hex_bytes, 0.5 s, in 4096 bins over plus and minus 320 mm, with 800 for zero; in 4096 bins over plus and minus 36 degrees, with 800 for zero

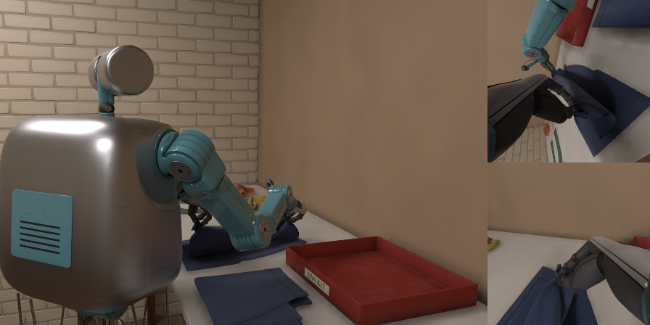R 176 424 1504, -23 70 67, 95 0 32, 0, tips 15 29 124, 21 44 123, 4 44 124. L -146 377 1290, -18 83 53, -95 0 -32, 0, tips 19 -45 123, 22 -59 124, 3 -44 124. Base. Camera 520, 0 14 99, 100 -1 0

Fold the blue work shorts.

7C37FD81480D84680BFFF80080080080080080080080080086D80083C7FA79680DFFF800800800800800800800800800800800800
